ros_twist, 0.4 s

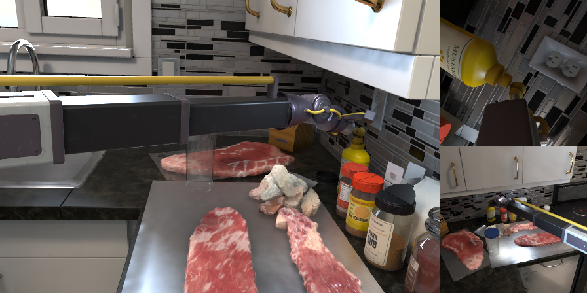R 1074 -306 180, 86 -32 -41, 51 43 75, 40. Camera 124 -643 439, 72 62 -31, 66 -75 4

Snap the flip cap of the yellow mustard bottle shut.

twist: {linear: {x: -0.084, y: 0.033, z: 0.034}, angular: {x: -0.04, y: -0.07, z: 0.00}}
gripper: {position: 0.040}
